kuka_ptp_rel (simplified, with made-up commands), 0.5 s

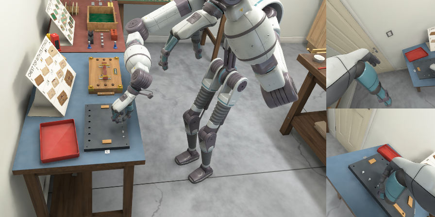R joints 68 20 -83 92 24 -75 76, 702 82 858, 0 0 -100, 100 1 0, 0, tips 24 46 133, 27 68 135, 9 56 79. L joints 79 55 -22 103 64 -109 25, 646 428 1414, 0 0 -100, -100 0 0, 119, tips 21 14 152, 30 -130 154, 6 -130 154. Torso joints 554. Base. Camera 1180 1110 1906, -45 -63 -64, -86 51 10

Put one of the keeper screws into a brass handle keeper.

R: PTP_REL {A1 2.67, A2 6.68, A3 2.04, A4 8.63, A5 3.85, A6 -3.20, A7 -1.38}
L: PTP_REL {A1 0.11, A2 -0.06, A3 -0.05, A4 -0.03, A5 -0.04, A6 -0.04, A7 0.01}
